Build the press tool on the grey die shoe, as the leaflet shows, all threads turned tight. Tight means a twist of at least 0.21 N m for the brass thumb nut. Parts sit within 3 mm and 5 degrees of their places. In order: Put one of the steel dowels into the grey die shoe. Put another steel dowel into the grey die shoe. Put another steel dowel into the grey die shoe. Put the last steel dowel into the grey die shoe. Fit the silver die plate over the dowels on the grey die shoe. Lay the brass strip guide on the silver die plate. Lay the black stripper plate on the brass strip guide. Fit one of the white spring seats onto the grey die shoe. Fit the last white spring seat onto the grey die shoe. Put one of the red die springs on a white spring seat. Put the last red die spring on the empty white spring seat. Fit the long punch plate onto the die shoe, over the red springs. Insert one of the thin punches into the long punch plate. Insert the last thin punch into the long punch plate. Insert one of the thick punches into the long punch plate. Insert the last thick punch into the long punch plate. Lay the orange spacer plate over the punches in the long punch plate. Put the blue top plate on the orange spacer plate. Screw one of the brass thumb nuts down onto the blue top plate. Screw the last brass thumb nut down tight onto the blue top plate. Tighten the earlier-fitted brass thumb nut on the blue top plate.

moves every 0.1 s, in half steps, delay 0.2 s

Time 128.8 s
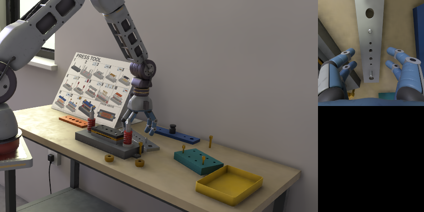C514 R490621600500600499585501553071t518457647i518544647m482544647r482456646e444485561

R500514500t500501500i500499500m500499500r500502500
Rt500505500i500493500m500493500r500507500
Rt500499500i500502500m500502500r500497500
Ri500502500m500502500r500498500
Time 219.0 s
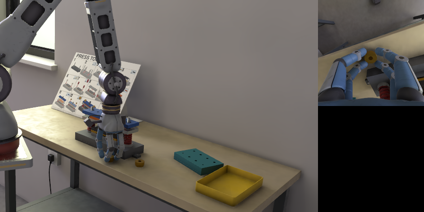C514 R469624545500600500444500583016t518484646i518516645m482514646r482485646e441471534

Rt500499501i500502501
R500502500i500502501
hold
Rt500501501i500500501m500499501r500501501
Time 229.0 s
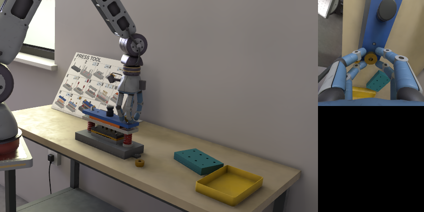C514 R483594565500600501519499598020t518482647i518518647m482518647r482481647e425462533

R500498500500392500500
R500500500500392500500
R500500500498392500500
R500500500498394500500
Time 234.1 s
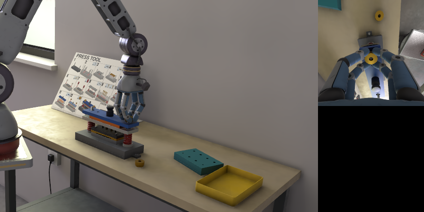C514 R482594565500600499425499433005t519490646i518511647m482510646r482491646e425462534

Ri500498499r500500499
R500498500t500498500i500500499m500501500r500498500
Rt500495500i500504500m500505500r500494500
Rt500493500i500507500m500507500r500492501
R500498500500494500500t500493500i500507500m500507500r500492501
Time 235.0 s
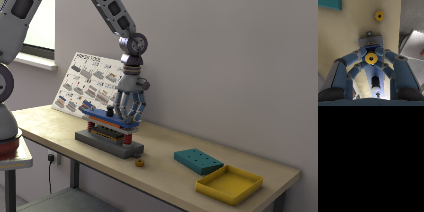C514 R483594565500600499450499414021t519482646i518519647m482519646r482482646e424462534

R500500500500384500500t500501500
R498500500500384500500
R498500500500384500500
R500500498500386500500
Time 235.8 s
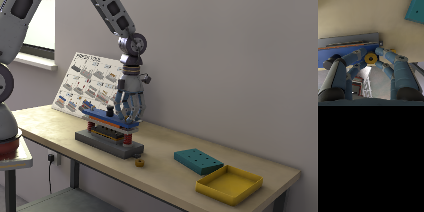C514 R483594565501600501586499450019t519482646i518518646m482519646r482481647e424462533

R500500500500386500500
R500500500500384500500
R502500500498384500500
R500500500498384500500
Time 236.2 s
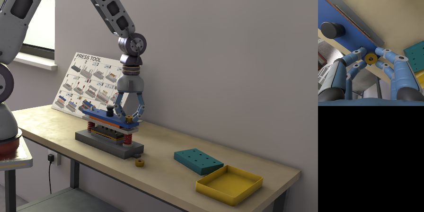C514 R482594565500600501592499540019t519482646i518518646m482519646r482481647e424462533

R500500500500384500500
R500502500500386500500
R500500500500386500500
R500500500498384500500
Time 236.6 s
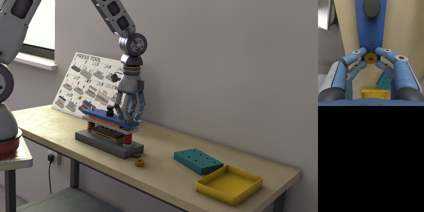C514 R483594565500600501541499591019t519482646i518518646m482519646r482481647e425462533

R500500500498384500500
R500500500498384500500
R500500500500386500500
R500500500500394500500
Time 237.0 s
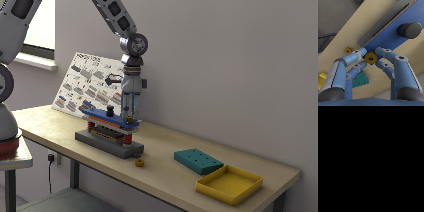C514 R483594565499600500450499587019t519482646i518518646m482519646r482481647e425462533

R500500500500432500500
R500500500500472500500
hold
hold
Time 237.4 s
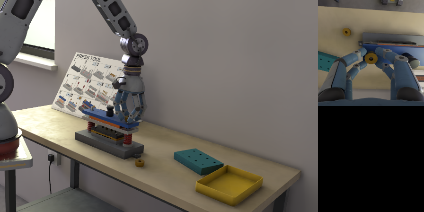C514 R483594565499600500414499551019t519482646i518518646m482519646r482481647e425462533

Rt500501500i500499500m500499500r500502500
R500502500t500505500i500495500m500496500r500505500
Rr500505500
Rt500505500i500495500m500496500r500505500
Ri500496500m500496500r500504500
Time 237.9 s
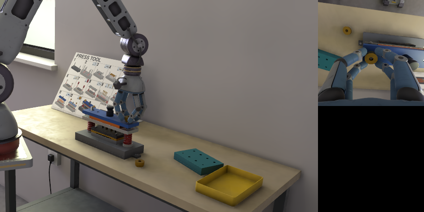C514 R483594565499600500414499551013t519486646i518515647m482516646r482485647e425462534

R500500500500508500500t500501500i500499500m500499500r500501500
R500500500500548500500t500506497i500491496m500492497r500508496
R500500500500590500500t500508496i500489495m500490495r500510495
R500498500500610500500i500491496m500490496
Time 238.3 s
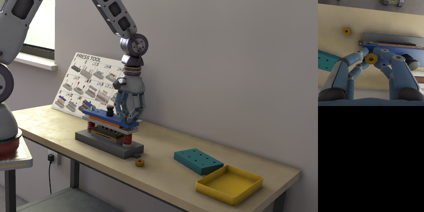C514 R482594565499600500428499569005t519489646i518510646m482512646r482490645e425462534

R500498500500614500500t499507497i500490496m500490496r500510496
R500498500502616500500t499507497i500488495m500489496r500512495
R500498500502616500500t499508497i500487494m500488495r500513494
R500496500500614500500t500509496i500486493m500487494r500514493
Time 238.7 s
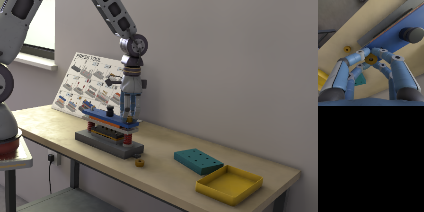C514 R482595565499600501491499600001t519492645i518508645m482509644r482491645e425462533

R500496500500614500500t500510496i500485493m500486494r500515493
R500498500502616500500t500509497i500486494m500487495r500514494
R500498500502616500500t499507497i500488495m500489495r500512495
R500496500500616500500t499506498i500489496m500491497r500511496
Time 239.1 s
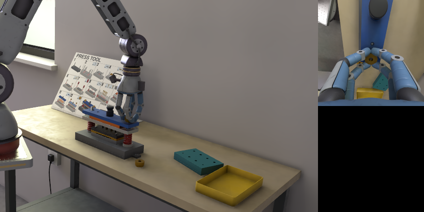C514 R482595565500600501576499566000t519493645i518508645m482508645r482492645e425462533

R500498500500616500500t499504499i500492497m500493498r500508497
R500498500502616500500t499502499i500495498m500496499r500506498
R500498500502614500500t499501500i500497499m500497499r500504499
R500498500500614500500t499500500i500498499m500498499r500503499
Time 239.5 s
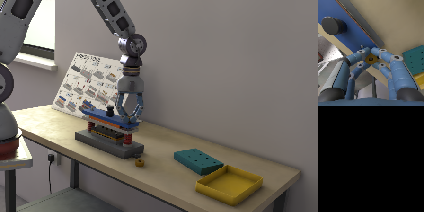C514 R482594565501600501600499498000t519492646i518508646m482509646r482491646e424462533

R500498500500616500500t499500500i500499499m500499500r500502499
R500500500502616500500t499500500m500499500r500501500
R500500500502616500500t499499500i500500499m500499500
R500500500500616500500m500500499
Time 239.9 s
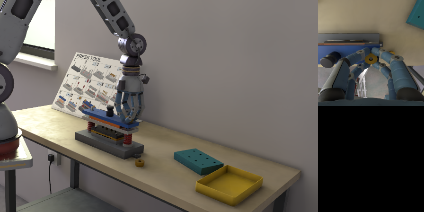C514 R482594565501600500557500418002t519491646i518509646m482510646r482491646e424462533

R500500500500616500500m500501500r500501500
R500500500500614500500i500500501
R500498500500614500500r500499500
R500498500500616500500
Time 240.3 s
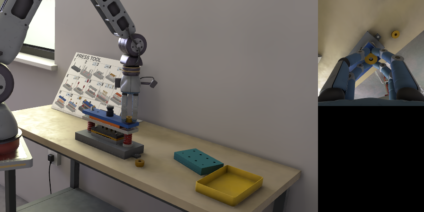C514 R482594565501600499488499401003t519491646i518509646m482511646r482491646e425462534

R500500500502608500500t500499500
R500500500500570500500
hold
R500500500500504500500
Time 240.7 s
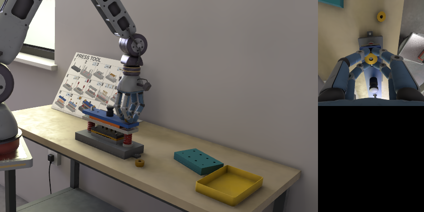C514 R482594565500600499426499433003t519490646i518509647m482511646r482490646e425462534

hold
hold
R500498500i500501499
Rt499498500i500503499m500502500r500498500
Rt499494501i500506500m500505501r500494500
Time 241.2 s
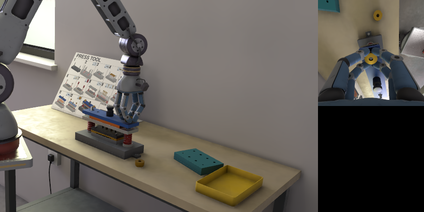C514 R482594565500600499425499434003t519490646i518509647m482511646r482490646e425462534

R500498500500492500500t499492501i500508501m500507501r500492501
R500498500500454500500i500507501m500507501
R500500500500412500500t500496500i500505500r500495500
R500500500500390500500i500502500m500502500r500498500
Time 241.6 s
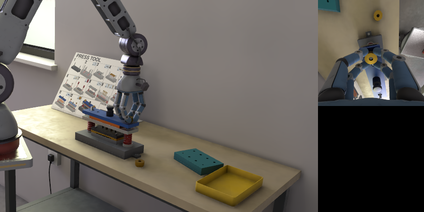C514 R482594565500600499429499430015t518484647i518515647m482515647r482485647e425462534

R500500500498386500500
R500500498498384500500
R500502500500384500500t500501500
R500500500500386500500
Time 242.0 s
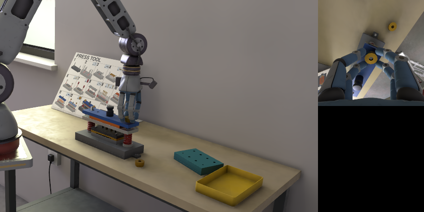C514 R482594565501600499499499400021t518481647i518518647m482518647r482482647e424462534

R500500500500386500500
R500500500500384500500
R500500500500384500500
R500500500500386500500
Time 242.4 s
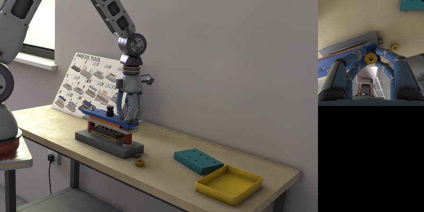C514 R482594565501600500574499433020t518482647i518518647m482518647r482482647e424462533

R500500500500386500500
R500500500500384500500
R500500500500384500500
R500500500500384498500
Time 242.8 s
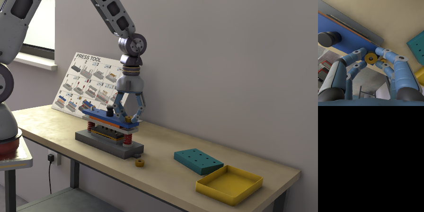C514 R482594565500600501600500510020t518482647i518518647m482518647r482482647e424462533

R500500500500386498500
R500500500498386500500
R502502500498384500500
R500500500498384500500
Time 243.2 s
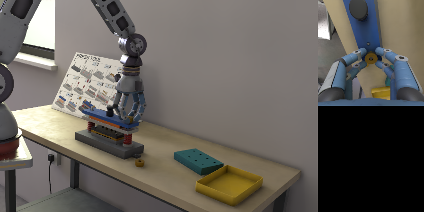C514 R482594565500600502559499580020t518482647i518518647m482518647r482482647e425462533

R500500500500386500500
R500500500500384500500
R500500500498384500500
R500500500498386500500
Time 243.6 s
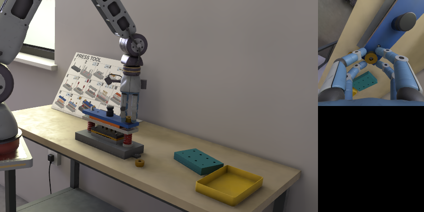C514 R483594565499600501470499595020t518482647i518518647m482518647r482482647e425462533

R500500500500394500500
R500500500500432500500
R500500500500472500500
hold
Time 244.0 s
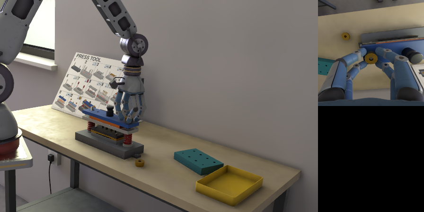C514 R482594565499600500415499553020t518482647i518518647m482518647r482482647e425462533

hold
Rt500502500i500498500m500498500r500502500
R500502500t500505500i500495500m500495500r500505500
Ri500495500m500495500r500505500
Rt500505500i500495500m500494500r500506500
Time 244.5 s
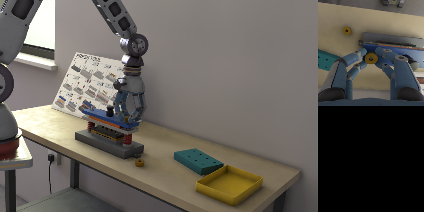C514 R483594565499600500414499551017t518484647i518517647m482517647r482483647e425462534

Rt500503499i500495498m500495498r500505498
R500500500500508500500t500509496i500487494m500487494r500513494
R500500500500546500500t500512494i500483492m500483492r500516492
R500498500500590500500t500511495i500486494m500485493r500513494
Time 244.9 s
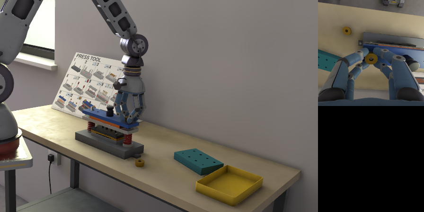C514 R483595565499600500415499553007t518488646i518512646m482512646r482489646e425462534

R500496500500612500500t500511495m500484493r500513494
R500498500500614500500t500512495i500486494m500483493r500514494
R500498500502614500500t500513494i500484492m500481491r500516492
R500496500502616500500
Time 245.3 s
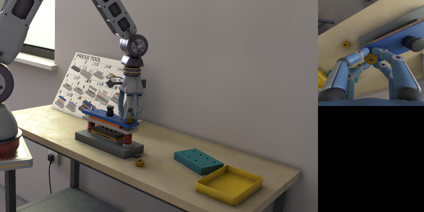C514 R482595565499600500481499598003t519490645i518509645m482511646r482491645e425462534

R500496500500616500500t499508496i500486493m500485493r500514493
R500496500500616500500t499507497i500487494m500487494r500513494
R500496500502616500500t499506498i500489496m500489496r500511496
R500496500502616500500t499505498i500491496m500490496r500510496
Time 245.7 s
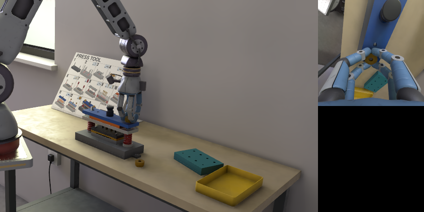C514 R482595565500600501552499586000t519493644i518508644m482508645r482492644e425462533

R500496500500614500500t499505498i500492496m500491496r500509496
R500498500500614500500t499504498i500493497m500493497r500507497
R500498500502616500500t499502499i500496498m500495498r500505498
R500498500502616500500t499501500i500498499m500497499r500503499
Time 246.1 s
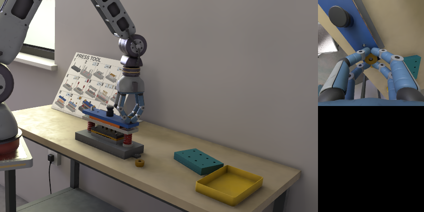C514 R483595565501600500600499509000t519492645i518508645m482508645r482492645e425462533

R500498500500616500500t499500500m500498499r500502499
R500498500500616500500i500499500r500502500
R500498500502616500500t499500500m500499500r500501500
R500498500502614500500i500500501
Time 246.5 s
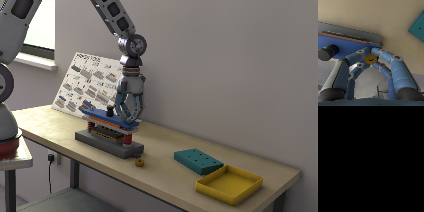C514 R482595565501600500580499439001t519491646i518508645m482509646r482491646e425462534

R500498500500614500500t499500500m500499500
R500498500500616500500t499500500m500499500r500501500
R500498500500616500500i500501500r500500501
R500498500500616500500t499499500m500499500
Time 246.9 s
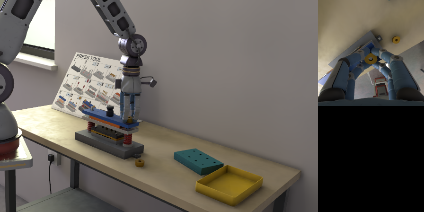C514 R482595565501600499509499400002t519491646i518509646m482510646r482491646e425462534

R500500500500616500500
R500500500500608500500r500499500
R502498500500568500500
R502498500500526500500m500500499
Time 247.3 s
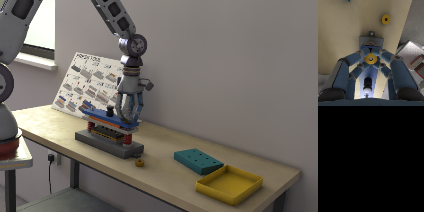C514 R482595565500600499433499426003t519490646i518509646m482510647r482491647e425462534

hold
Rm500499500
Rm500499500r500499500
Rt500498501i500502500m500501500r500497500
Rt500494501i500506500m500505500r500494500
R500498500t500492501i500508500m500507500r500492500
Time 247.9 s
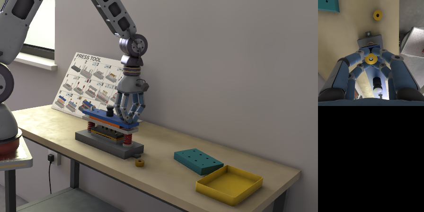C514 R482595565500600499425499434004t519490646i518510646m482511647r482490646e425462534

R500498498500492500500i500507500m500507500r500493500
R498498498500456500500i500506500m500506500
R498500500500418500500i500502500m500503500
R500502502500398500500m500501500
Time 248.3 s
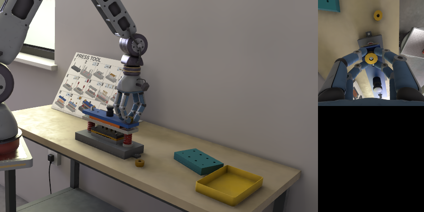C514 R483594565500600499429499430018t519482647i518517646m482517647r482483646e425462534

R500502500500394500500m500499500
R500500500500394500500
R500500500500394498500
R500500500500394498500
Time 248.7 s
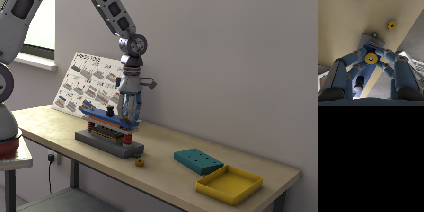C514 R482594565500600499503499400020t519482647i518518646m482518646r482482646e425462534

R500500500498394500500
R500500500498392500500
R500500500500392500500
R500500498500394500500
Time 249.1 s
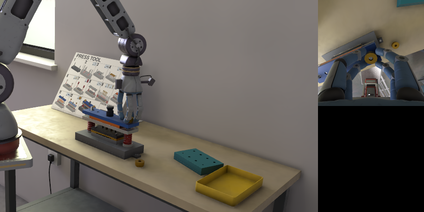C514 R482595565501600500572499431020t519482647i518518646m482518646r482482646e424462534

R500500500500394500500
R500500500500394500500
R500500500500394500500
R500500500498392500500
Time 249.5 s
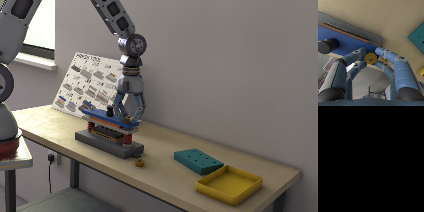C514 R482594565501600501600499501020t519482647i518518646m482518646r482482646e424462533

R500500500498392500500
R500500500500394500500
R500500500500394500500
R500500500500392500500
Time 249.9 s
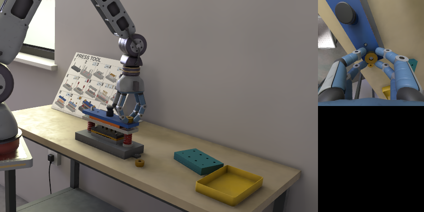C514 R482595565500600501577499564020t519482647i518518646m482518646r482482646e425462533

R502500500500392500500
R500500500500394500500
R500500500498394500500
R500500500498394500500
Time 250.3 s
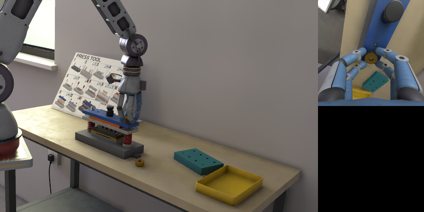C514 R483594565499600501510499600020t519482647i518518646m482518646r482482646e425462533

R500502500500394500500
R500500500500392500500
R500500500500400500500
R500500500500436500500
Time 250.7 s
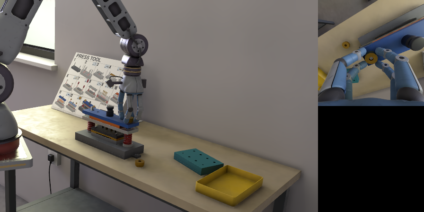C514 R483595565499600500430499571020t519482647i518518646m482518646r482482646e425462533

hold
R500500500500496498500
hold
hold
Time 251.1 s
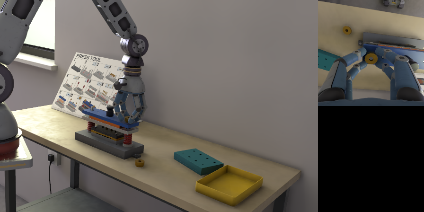C514 R483595565499600500413499549020t519482647i518518646m482518646r482482646e425462534

R500502500t500503499i500499500m500499500r500501500
Rt500506499i500496500m500495500r500504500
Rt500506500
Ri500496500m500495500r500504500
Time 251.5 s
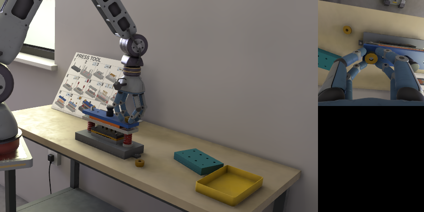C514 R483595565499600500413499549019t519483647i518518646m482518646r482482646e425462534

Rt500502500i500496500m500496500r500504500
R500500500500508500500t500503498i500495498m500495498r500505498
R500500500500546500500t500510495i500486494m500485493r500514494
R500500500500588502500t500513494i500482492m500480491r500518492
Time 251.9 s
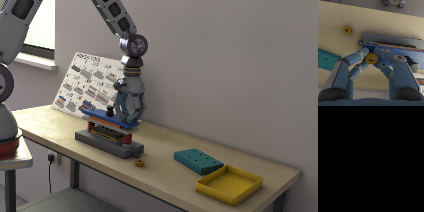C514 R483595565499600500413499549009t519488647i518514646m482513647r482487646e425462534

R500498500500608502500i500484493r500516493
R500498500500612500500t499512495i500484493m500481491r500516493
R500498500500614500500t499511495i500484492r500516492
R500498498502614500500t499507497i500487494m500484492r500514493
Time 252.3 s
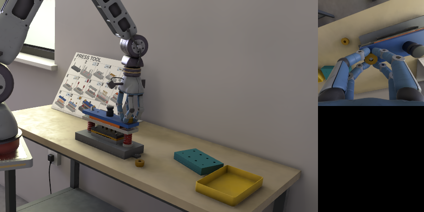C514 R482595565499600500458499591000t520494644i518509645m482511646r482491645e426462534

R500498498502614500500t499505498i500490495m500486494r500512495
R500496498500614500500t499504498i500492496m500488495r500510496
R500496500500614500500t499503499i500493497m500489496r500508497
R500498500500614500500t499502499i500494497m500490496r500507497
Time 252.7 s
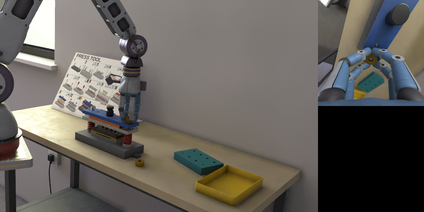C514 R482595565500600501538499592000t520494644i518509645m482511646r482491645e425462533

R500498498502614500500i500495498m500491496r500506497
R500498498502614500500t499501499i500496498m500492496r500505497
R500498498502614500500i500497498m500493497r500505498
R498498500500614500500
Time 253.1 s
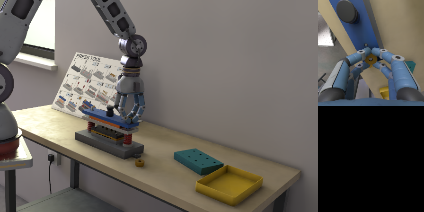C514 R483595565501600501594499534000t520493645i518509645m482511646r482490645e425462533

R498498500500614500500t499503499i500494497m500491496r500507497
R498498500502614500500t499505498i500492496m500488495r500510496
R500496500502614500500i500491496m500487494r500511495
R500496500502614500500r500510496
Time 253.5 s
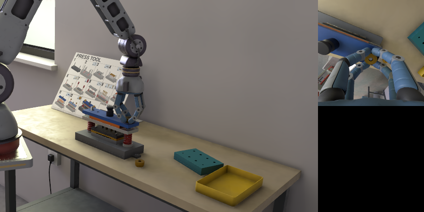C514 R483595565501600500589499454000t520493644i518509645m482511646r482490645e425462534

R500496500500614500500i500492497m500488495r500509496
R500496500500614500500
R500496500500614500500t499504498i500493497m500489495
R500496500502614500500t499503499i500494497m500490496r500508497
